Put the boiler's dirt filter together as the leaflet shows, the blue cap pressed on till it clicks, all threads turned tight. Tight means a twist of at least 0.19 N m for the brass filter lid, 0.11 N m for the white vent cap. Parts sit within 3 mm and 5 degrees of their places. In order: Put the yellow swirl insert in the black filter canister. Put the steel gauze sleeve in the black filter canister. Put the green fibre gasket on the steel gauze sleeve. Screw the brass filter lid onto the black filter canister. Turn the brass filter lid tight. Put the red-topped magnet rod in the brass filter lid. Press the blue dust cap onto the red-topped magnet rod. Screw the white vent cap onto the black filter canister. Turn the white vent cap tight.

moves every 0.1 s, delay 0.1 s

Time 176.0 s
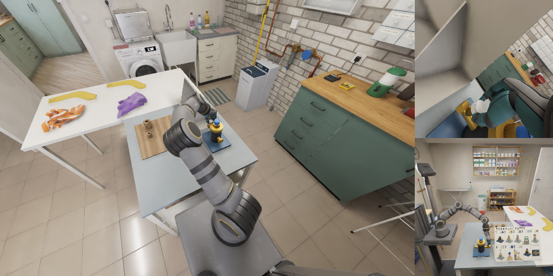C550 R500645404501600496565502576015t511519604i515557605m505536557e483568310 E474550

R500498500501461501500t501501500i499500500m500500502
R500497501501481501500t501506500i497496500m500500505
R500498501500493501500
R500499501500497501500t501503500i498498500
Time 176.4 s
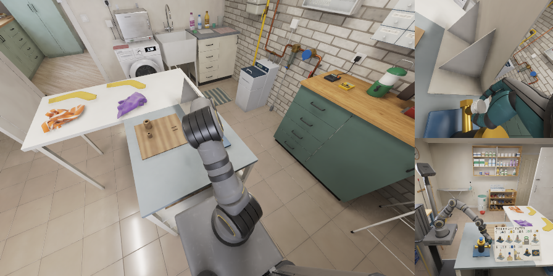C550 R500645404502600497526502597013t512521604i513557606m505536560e494561309 E474550

R501499500500498500500t502507498i501494498
R501500500500498500500t502514496i502487496m500500498
Rt502518494i503483494m500500497
hold
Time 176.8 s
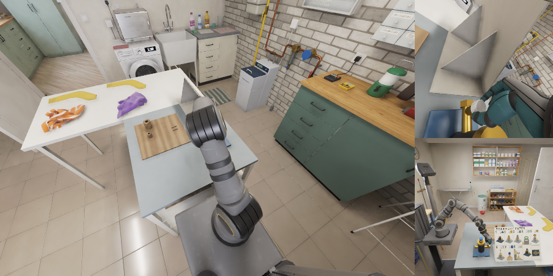C550 R500645404502600497523503597011t513522604i513556605m505536561e495561309 E474550

Rt500516496i502485495m500500497
Rt500509498i501491498
Rt499508498i500493498m500500497
R501499500500504500500t500511497i501490497
